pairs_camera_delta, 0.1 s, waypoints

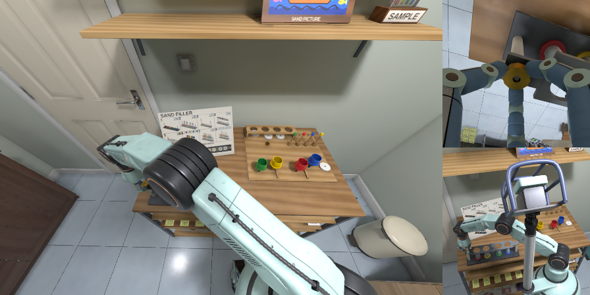R -351 166 676, -3 64 77, 97 21 -14, 23, tips 0 -20 146, 17 10 146, -17 10 146. Base. Head 0 50. Camera 768, 0 -64 -76

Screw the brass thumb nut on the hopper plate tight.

position x=+0 y=+0 z=+0 rotation rx=+0.0 ry=+1.6 rz=+1.8 grip=+7 thumb thumb_x=+0 thumb_y=-4 thumb_z=+0 index index_x=+3 index_y=+2 index_z=+0 middle middle_x=-4 middle_y=+2 middle_z=+0 | base forward=+0 left=+0 turn_left=+0.0 | head pan=-0.2 tilt=+0.0
